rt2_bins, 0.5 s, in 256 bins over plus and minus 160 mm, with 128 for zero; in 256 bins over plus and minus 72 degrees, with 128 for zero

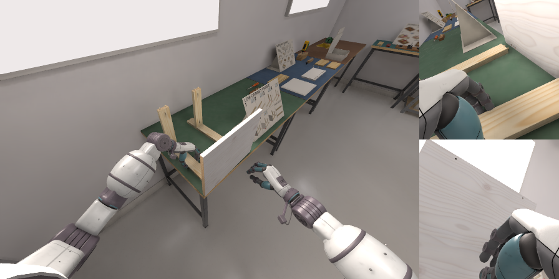R 511 -188 909, 53 50 -68, 68 23 70, 6, tips 22 43 153, 34 71 155, 9 69 155. L 631 128 825, -12 -13 -98, -73 68 0, 54, tips 21 -22 153, 33 -96 155, 9 -96 154. Base. Head 2 46. Camera 126 3 1537, 69 3 -72, 4 -100 0

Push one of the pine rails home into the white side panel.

0 102 201 73 134 96 134 254 127 131 127 127 125 127 128 126 128 128 128 128 128 128 128 172 128 128 128 128 128 128 128 128 128 128 128 128 128 128
